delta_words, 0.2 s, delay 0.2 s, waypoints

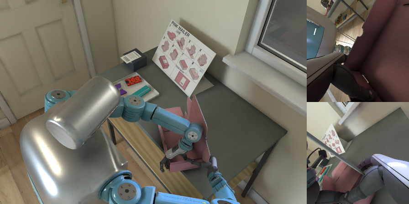R 193 1111 668, -78 20 59, 63 31 72, 88, tips 23 -5 125, 21 98 125, 4 98 126. L 105 1144 634, 20 94 -27, 98 -19 7, 91, tips 26 3 124, 21 -91 125, 4 -113 124. Base. Camera 1173, 0 74 67, 100 0 0

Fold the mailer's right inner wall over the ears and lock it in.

R left 6 down 9 near 2 tipaway 1 tipright 2 close 3t474502497m500498500 L right 2 down 2 cw 1 close 3t494502500i500507501m500501499 B500500500
